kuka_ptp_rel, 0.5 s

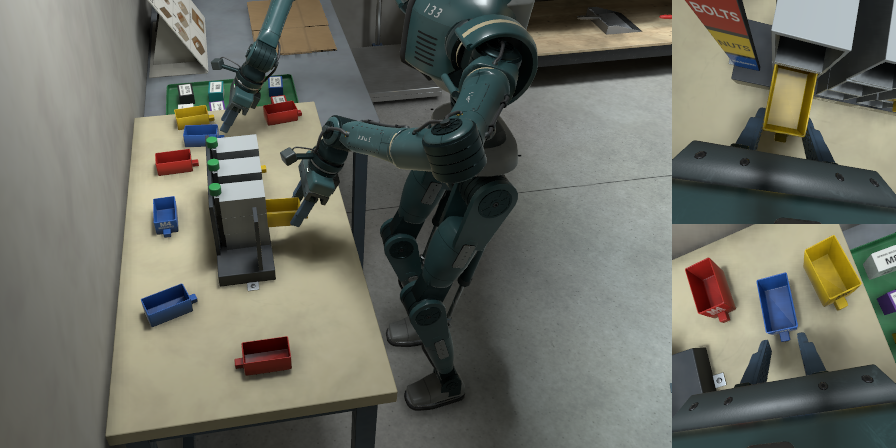R joints 93 33 -120 95 -124 55 87, 566 -171 936, 50 -5 -87, -11 -99 0, 38. L joints 100 61 -123 127 49 -60 -102, 441 249 971, 47 0 -88, -2 -100 -2, 48. Torso joints 478. Base. Camera 545 1293 1875, -13 -73 -67, -98 18 0

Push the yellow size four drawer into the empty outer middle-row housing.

R: PTP_REL {A1 -4.47, A2 -1.82, A3 -0.19, A4 -4.55, A5 -2.97, A6 -2.60, A7 0.75}
L: PTP_REL {A1 0.53, A2 -3.98, A3 1.68, A4 -8.18, A5 8.22, A6 2.01, A7 -6.35}
L: GRIP(38.0)
